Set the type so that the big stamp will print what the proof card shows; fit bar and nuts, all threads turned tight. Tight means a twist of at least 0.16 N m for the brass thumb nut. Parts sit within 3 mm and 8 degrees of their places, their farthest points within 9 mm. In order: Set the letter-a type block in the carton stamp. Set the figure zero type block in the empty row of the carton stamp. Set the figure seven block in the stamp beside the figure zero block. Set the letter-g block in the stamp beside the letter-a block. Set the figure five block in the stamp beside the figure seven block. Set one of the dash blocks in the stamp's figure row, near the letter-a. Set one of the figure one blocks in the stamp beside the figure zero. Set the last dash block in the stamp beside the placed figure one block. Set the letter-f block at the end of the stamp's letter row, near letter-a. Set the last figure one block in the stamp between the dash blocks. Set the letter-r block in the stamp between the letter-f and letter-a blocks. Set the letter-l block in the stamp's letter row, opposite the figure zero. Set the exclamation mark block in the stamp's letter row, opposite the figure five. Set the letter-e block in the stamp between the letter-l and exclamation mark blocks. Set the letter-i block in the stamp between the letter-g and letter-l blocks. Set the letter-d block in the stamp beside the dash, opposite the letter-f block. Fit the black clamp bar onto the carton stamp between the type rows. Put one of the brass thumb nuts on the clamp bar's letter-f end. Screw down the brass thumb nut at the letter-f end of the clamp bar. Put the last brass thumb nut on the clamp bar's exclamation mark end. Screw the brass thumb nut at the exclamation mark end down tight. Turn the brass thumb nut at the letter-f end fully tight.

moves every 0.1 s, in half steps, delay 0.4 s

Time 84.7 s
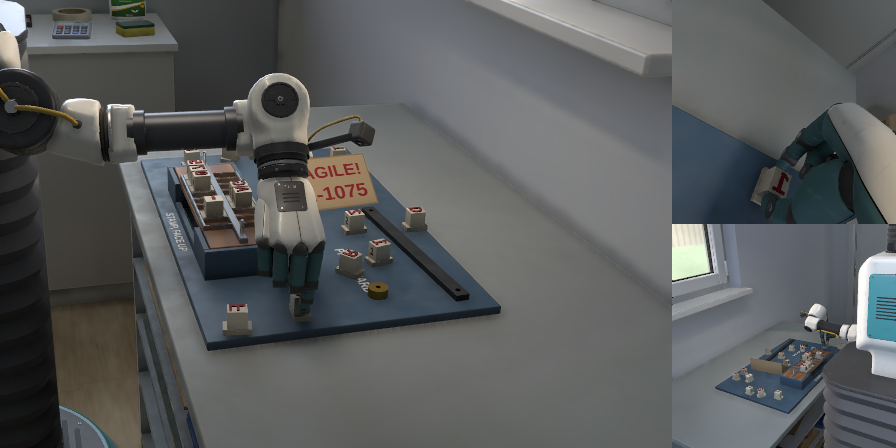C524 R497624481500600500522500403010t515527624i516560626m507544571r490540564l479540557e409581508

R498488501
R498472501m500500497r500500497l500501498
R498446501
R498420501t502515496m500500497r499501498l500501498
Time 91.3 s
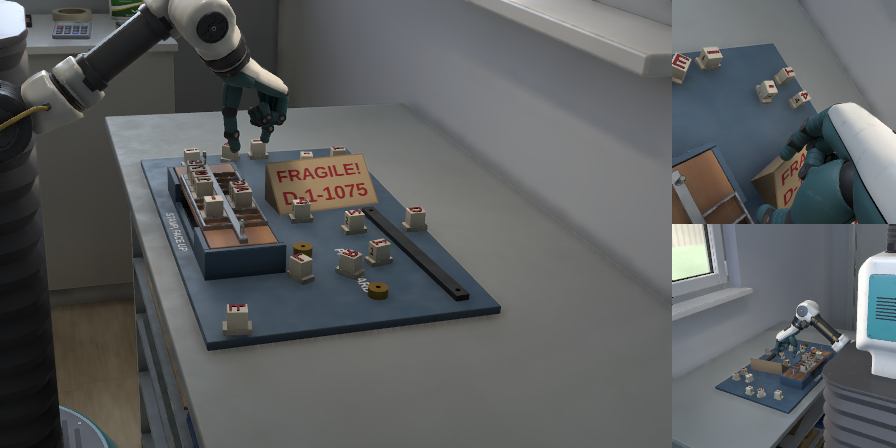C524 R476606572499600499557501582029t515517625i515577625m506543574r490540566l479540559e397591542

R541510585499446498500
R531522565500458497500
R521536542502472499500
R508544519500486500500
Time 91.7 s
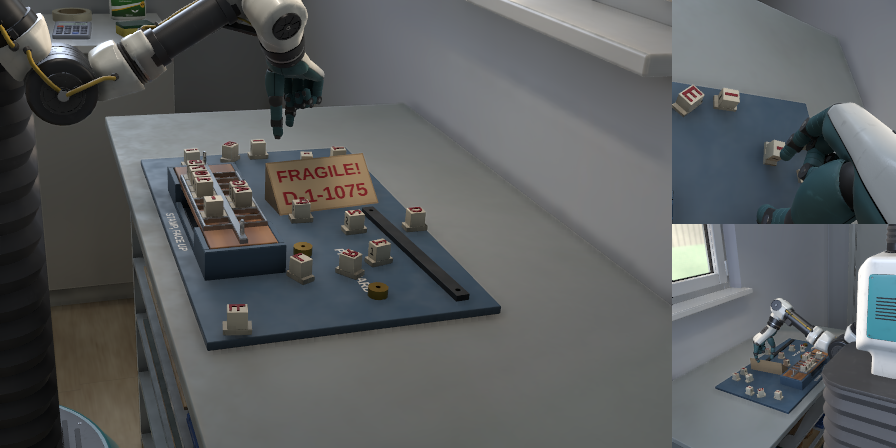C524 R486606590500600500520501598029t515517625i515577625m506543574r490540566l479539560e411582553

R502542509
R497526502
hold
hold
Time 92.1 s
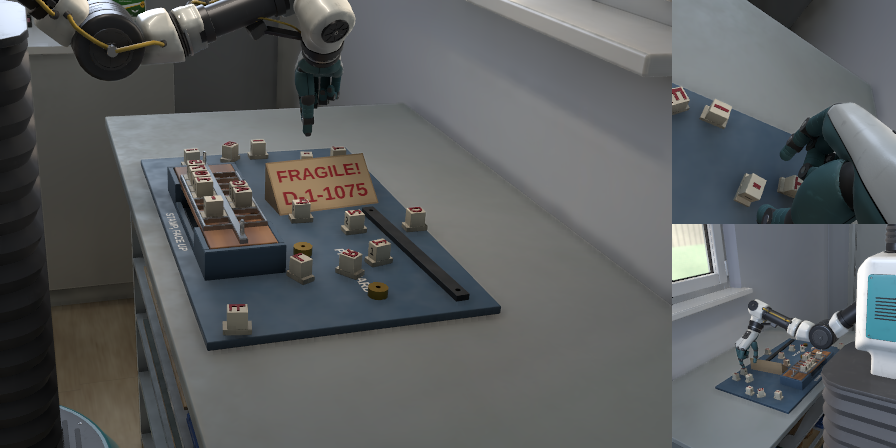C524 R494611603500600499490501599029t515517625i515577625m506543574r490540566l479539560e423569561

hold
hold
hold
R496496498
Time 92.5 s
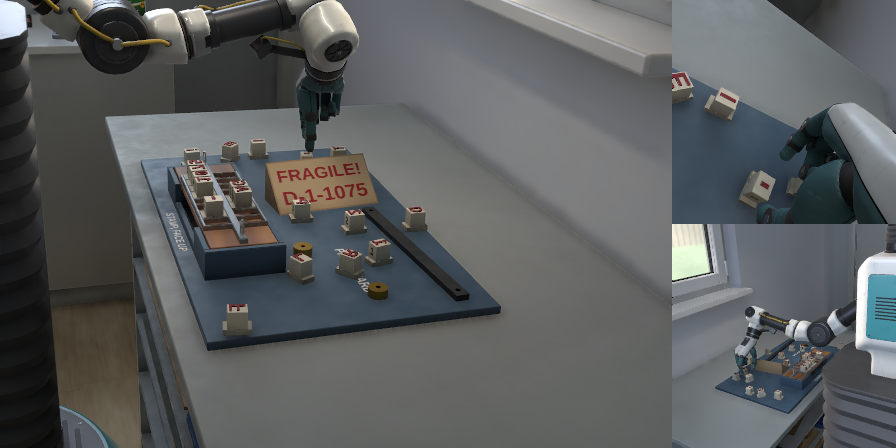C524 R494617604500600499488501599029t515517625i515577625m506543574r490540566l479539560e424567562

hold
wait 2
R497512502t500505500i499496501
R497528502
R497536502502500499500t500505500i500495500
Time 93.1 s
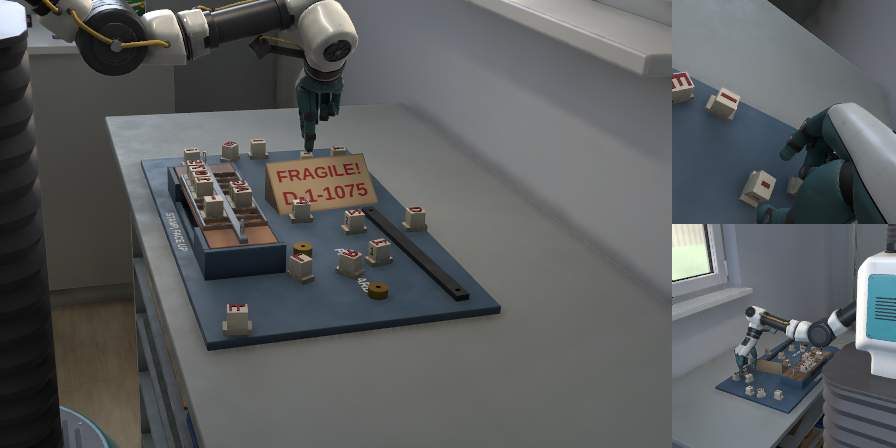C524 R494617604500600499488501599029t515517625i515577625m506543574r490540566l479539560e424568561

R498530501t500505500i500493500
R497518500t500504500i500493500
Rt500504500i500494500
Rt500505500i500493500
Rt500505500i501493500
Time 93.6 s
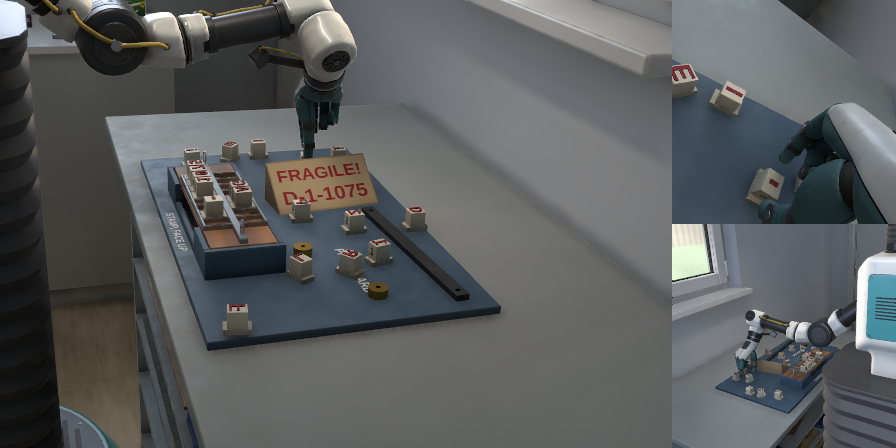C524 R494622604500600500488500599021t515522625i515572626m506543574r490540566l479539560e424568561

Rt500505500i501493500
Rt500503499i501496499
Rt501508498i501491497m500500498r500500499l500501498
Rt501514496i502486495m500500497r500500497l501500497
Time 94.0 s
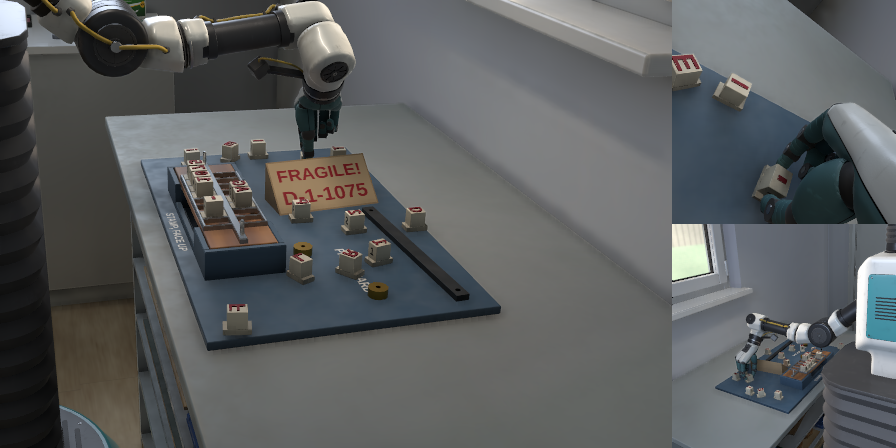C524 R494624604500600500488500599012t515527625i515564626m506543574r490540566l479539560e424568561

Rt501516495i502486495m500500497l501501497
Rt501517495i502485495m500500497r500500497l501501497
Rm500500497r500500497
Rt502515496m500500497l500500498
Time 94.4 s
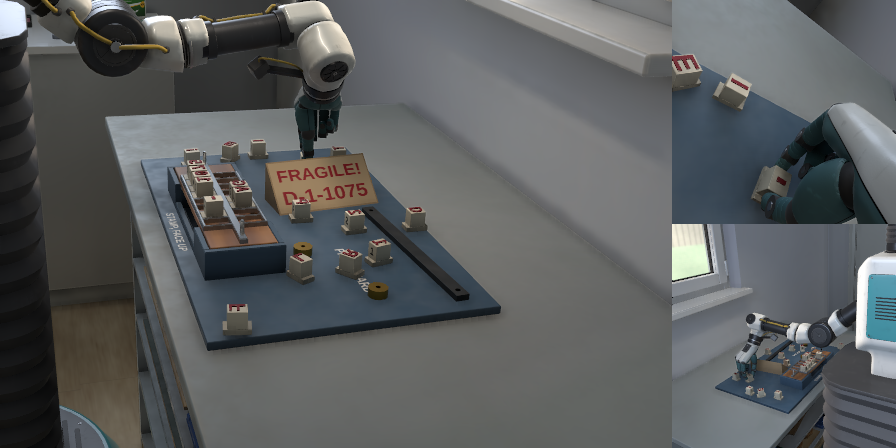C524 R494624604500600500488500599010t515527625i516562626m506543574r490540566l478539560e424568561

Rm500500497r500500497l500500498
R498488501
R498470501m500500497r500501497l500501498
R498442501
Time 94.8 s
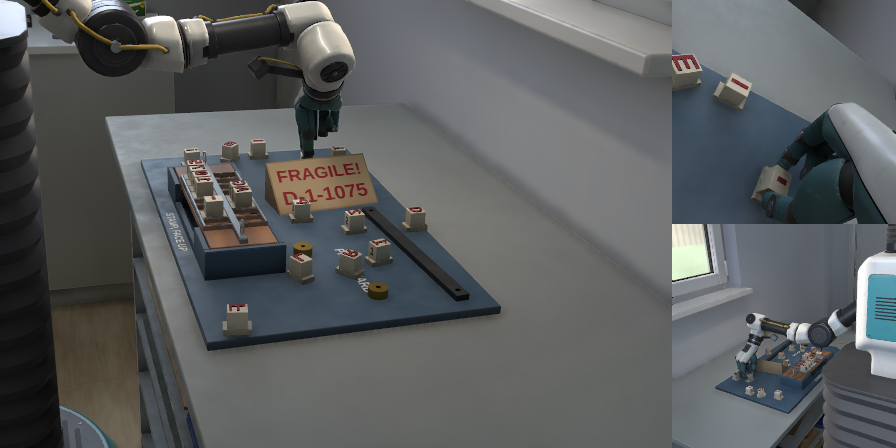C524 R494624604500600500488500599009t515529624i515562626m507544569r490540561l479540555e424568561

R497416500501502502500m500500497l500501498
R491408489501508502500r499501498
R484414470501518502500
R471438444498532501500m500501499r499501499l500501499
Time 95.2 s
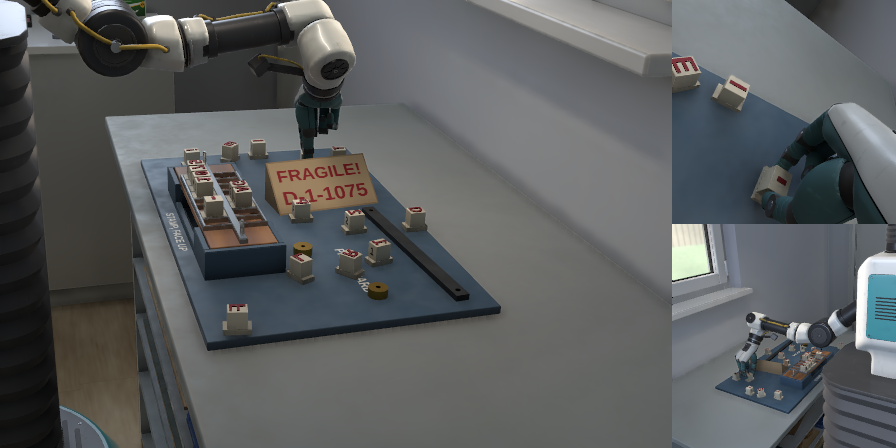C524 R494622604500600500488500599009t515528624i515561626m507544567r491541559l479540553e424568561

R461460421498546501500
R453480405498556501500
R448490398501562502500
R447496394500564500500
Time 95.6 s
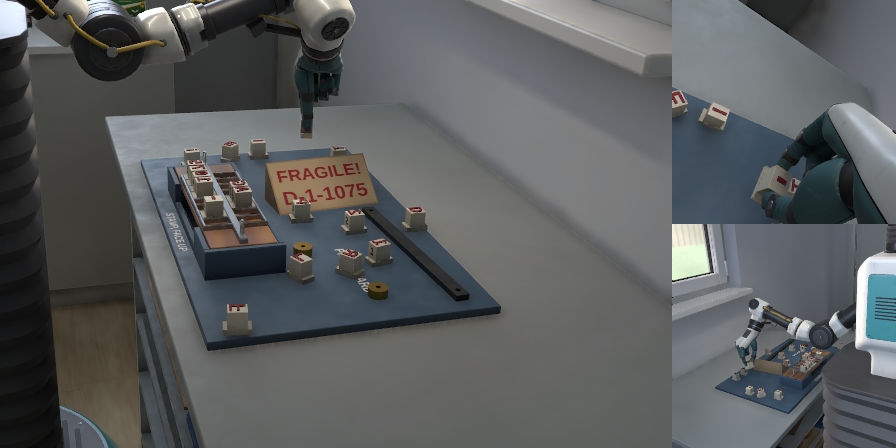C524 R493606602500600501494499600009t515528624i515561626m507544564r490542556l478541551e422571560

R447498391500564500500
R447498391498566501500
R447498391500566503500
R447498394500564503500
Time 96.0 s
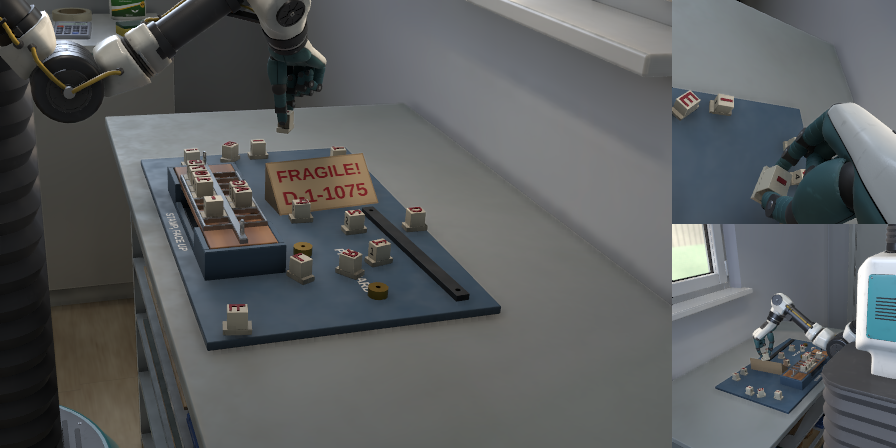C524 R484601584500600501529499596010t515528624i515561626m507545563r490542556l478542551e409584548

R447500394498564501500
R450502402500562500500
R459508415500554500500
R469518438500540500500
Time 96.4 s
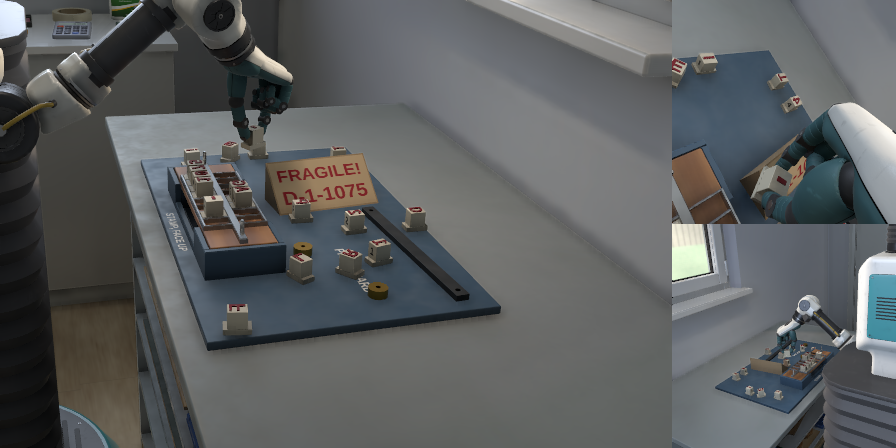C524 R474601563500600501568500574010t515528624i515561626m507545563r490542556l478542551e393593529

R483532465498522501500
R492540486498510501500
R499540498
R500530503
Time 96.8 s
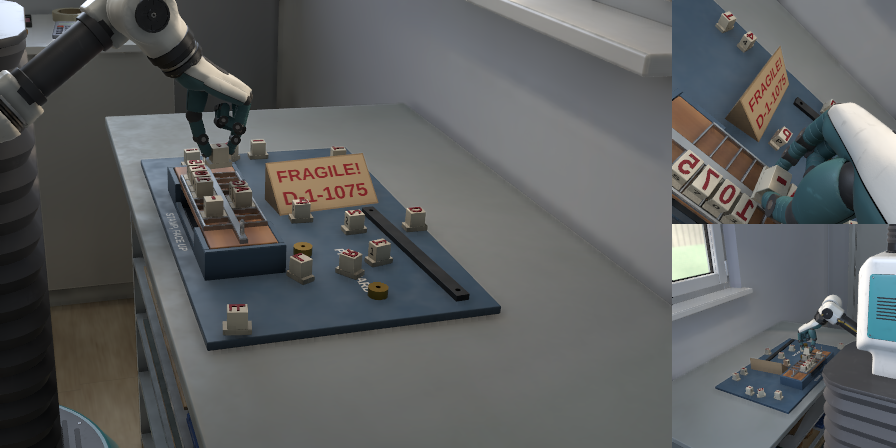C524 R464602543500600501591499541010t515528624i515561626m507545563r490542556l478542551e377591506

hold
hold
hold
hold
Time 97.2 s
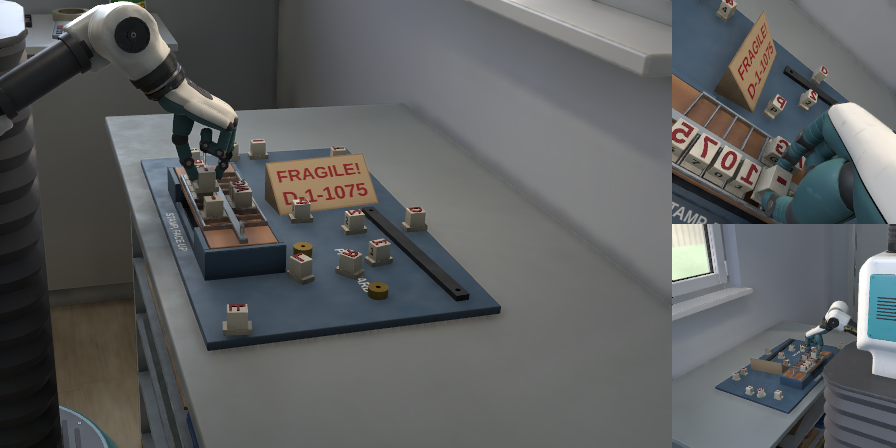C524 R462609538500600501595500531010t515528624i515561626m507545563r490542556l478542551e370590502

R500498503
R501498504497500500500
R502498503493498498500
R502500503492498496500
R501504502493498498500
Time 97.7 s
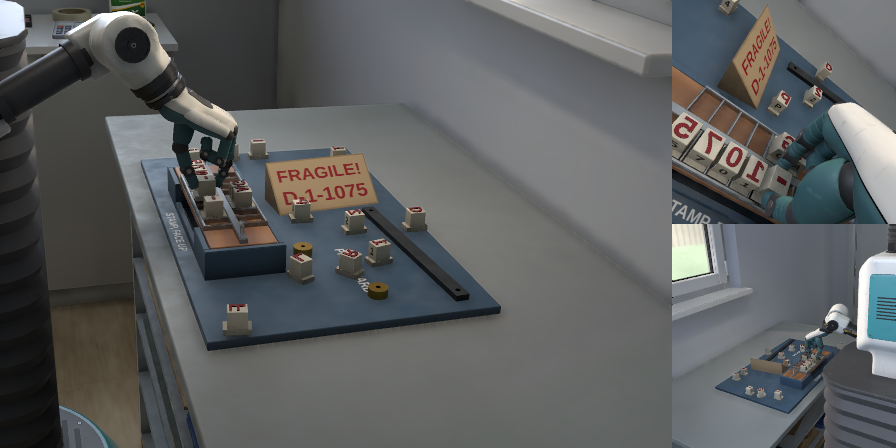C524 R462611538500600501595500531010t515528624i515561626m507545563r490542556l478542551e369591503

R501508502
R501510502
R500512503
R500508503
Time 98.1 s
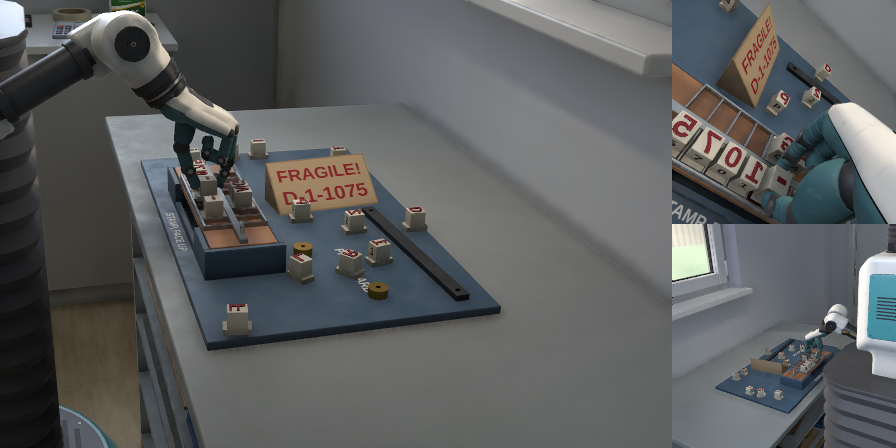C524 R462612538501600497595500532010t515528624i515561626m507545563r490542556l478542551e369592507

R501494502
hold
hold
hold
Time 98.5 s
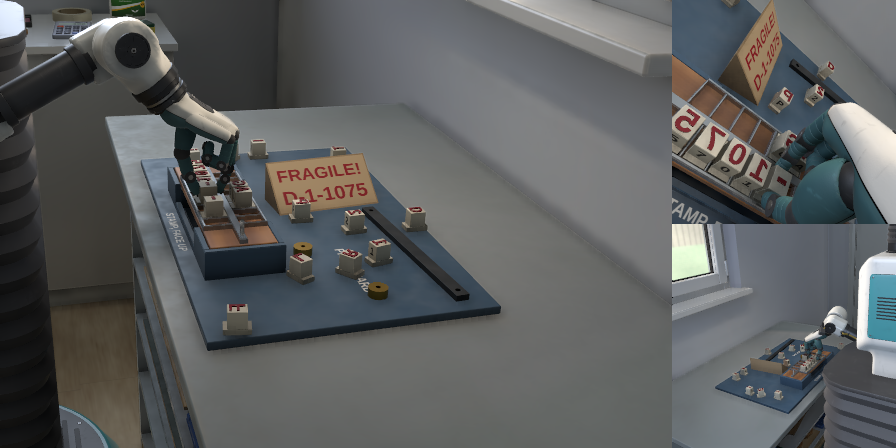C524 R462614538501600496595500532010t516528624i515561626m507545563r490542556l478542551e368592508

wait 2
R500492503
R500488503
R500486503
R498490501
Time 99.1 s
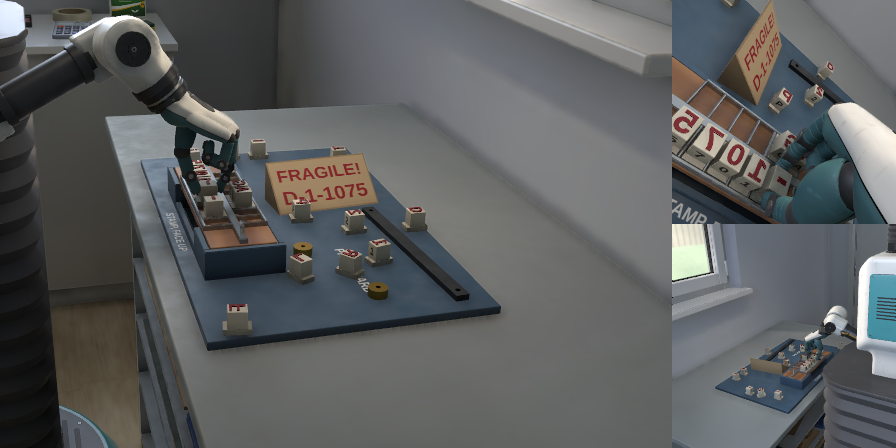C524 R462613538501600496595500532010t516528624i515561626m507545563r490542556l478542551e368592508

hold
R500496503
hold
hold
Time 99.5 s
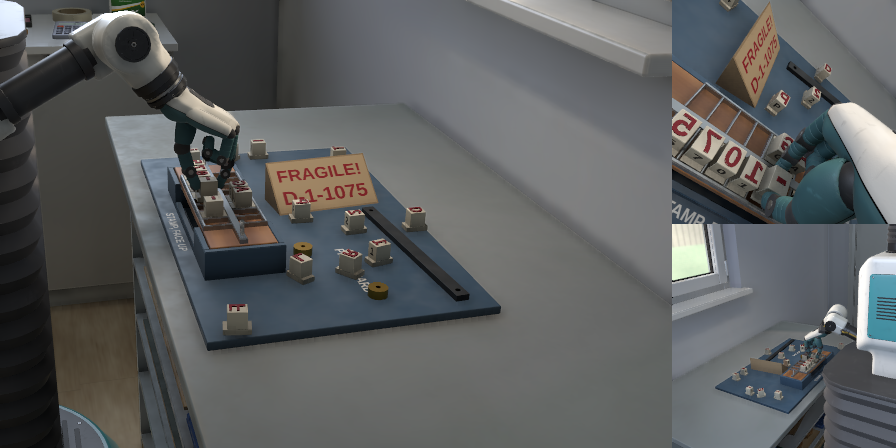C524 R462611538501600496595500532010t516528624i515561626m507545563r490542556l478542551e369592507

hold
hold
R502498503
hold
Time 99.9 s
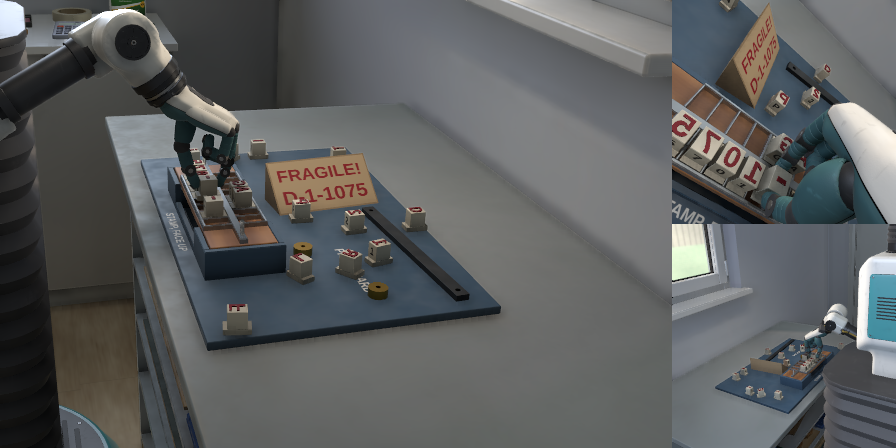C524 R462611538501600496595500532010t516528624i515561626m507545563r490542556l478542551e369592507

hold
R500498503
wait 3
R497500502
R497504502
R497508502
R500510503
R500510503
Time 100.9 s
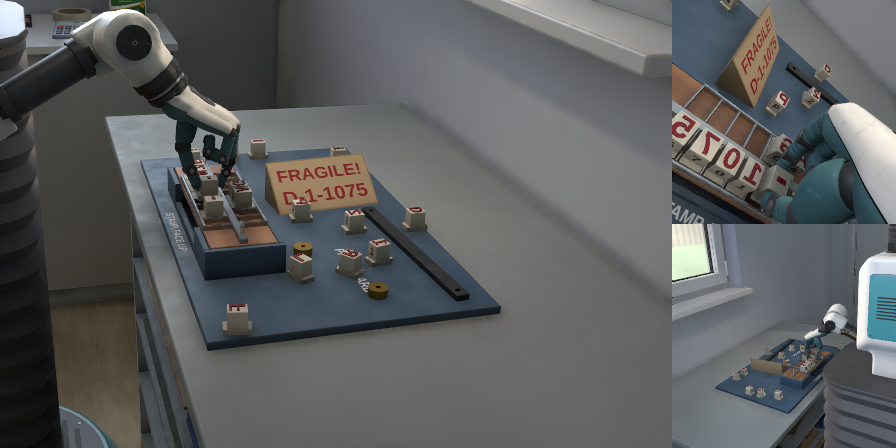C524 R462611538501600496595500532010t516528624i515561626m507545563r490542556l478542551e369592508

R500508503
R500504503
hold
hold
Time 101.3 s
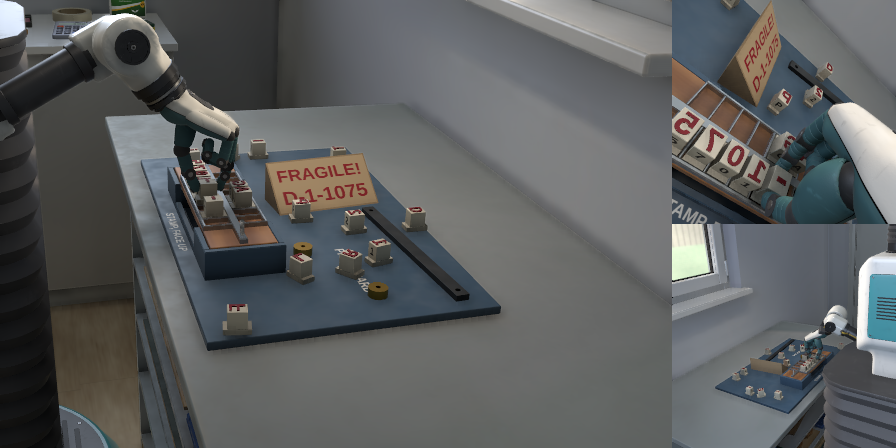C524 R462613538501600496595500532010t516528624i515561626m507545563r490542556l478542551e368593509

R498500501t500510497i501490497r500501500
Rt500502500i500498500r500501500
Rt500498500i500501500r500499500
R498500501t500497500i499503500r500499500
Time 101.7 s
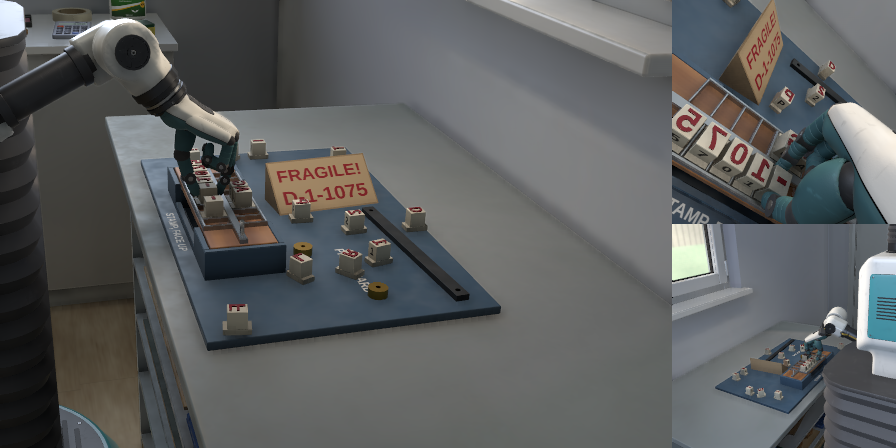C524 R462614538501600496595500532010t516528624i515561626m507545563r490542556l478542551e368593509

R496498501t501495500i500507500m500500501r500499501l500499501
R496492501t500496500i500507499m500498504r500499504l500498503
R496478501t499500500i500504499m500499507l501497504
R498464501t500502500r500499507l501498505
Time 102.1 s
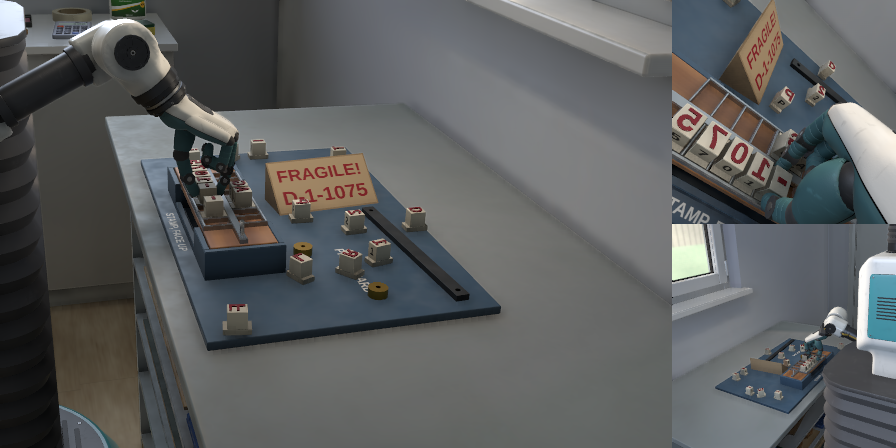C524 R462614538501600496595500532013t515526625i515563626m507545563r490542556l478542551e367593508

R501458502506500501500t500502500i500499500m499500506
R501460502507500502500m499500502r500500504
R498474501505500503500m500500502r500500502l500500502
Rm500500502r500500502
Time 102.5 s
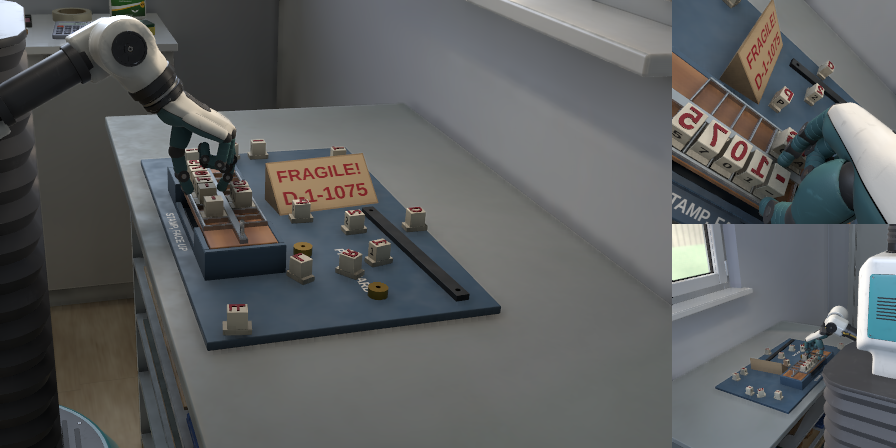C524 R461612538501600496595500532018t515523625i515569625m507543568r490541560l478539554e367592507

Rl500500502
R501498504m500500502
hold
R503498495502506499500t500494500i500506500
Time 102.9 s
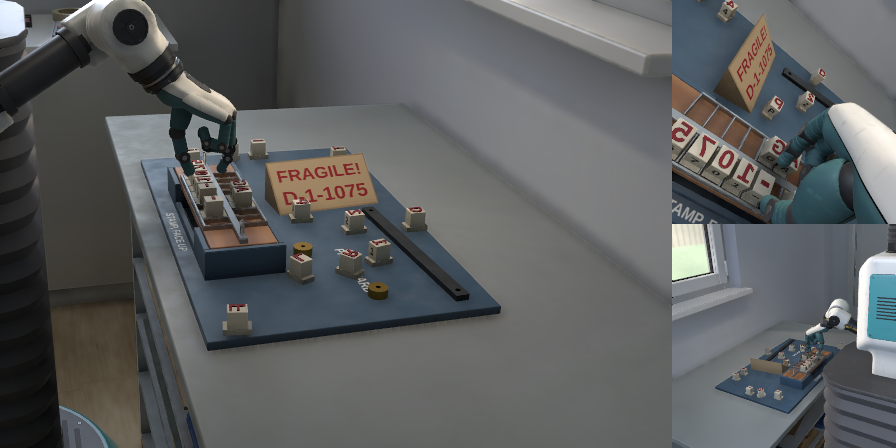C524 R461606537500600499595500532016t515525625i515569625m506543572r490540565l478539558e371590501

R506496482502516499500
R512498463500530500500l501500500
R518498442500546500500i500501500
R521498427500558500500
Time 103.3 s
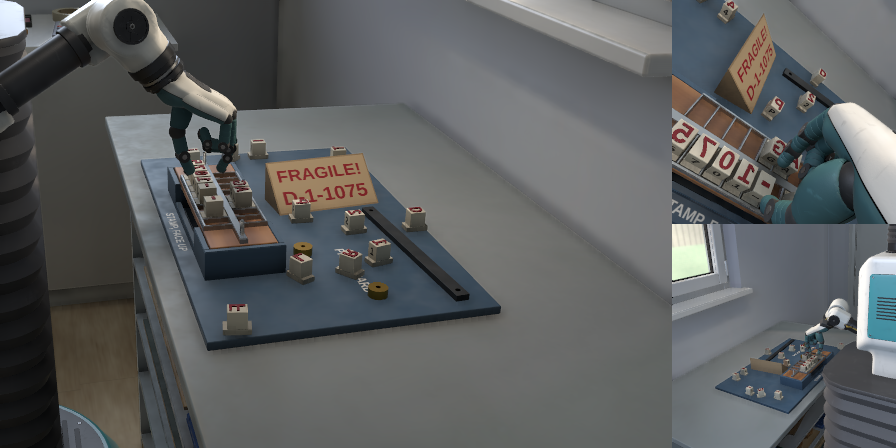C524 R461606537500600500595500531018t515524625i515570625m506543574r490540566l478539559e371589500

R524496417500564500500
R526498416500568500500
R527498415500568500500
R527498415500568500500
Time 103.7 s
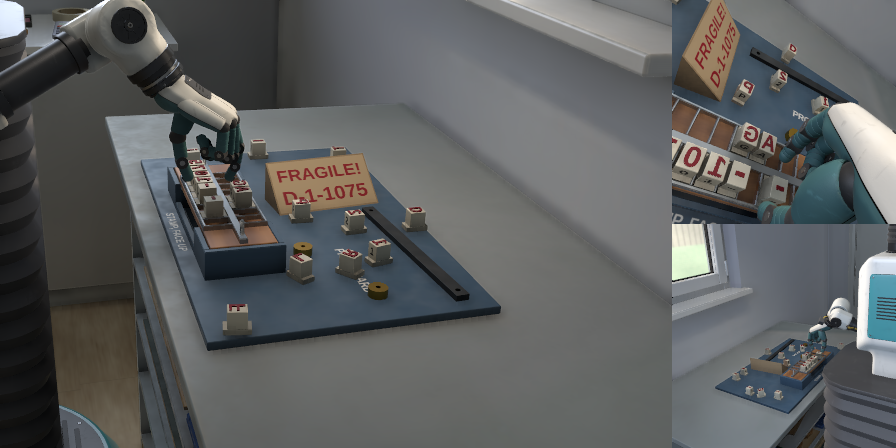C524 R464606526500600501600500503025t515519625i515574625m506543574r490540566l479539559e372585492

R527496415498568501500
R526496416498570501500
R526498416498570501500
R524498415499568498500
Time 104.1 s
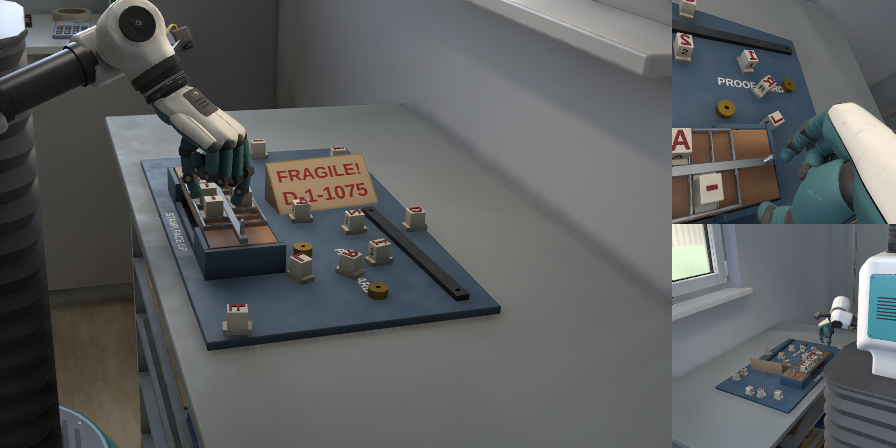C524 R468606511500600501593500463025t515519625i515574625m506543574r490540566l479539559e375581485

R526498413497568500500
R526500416498566501500
R525506419500566500500
R520518431500556500500
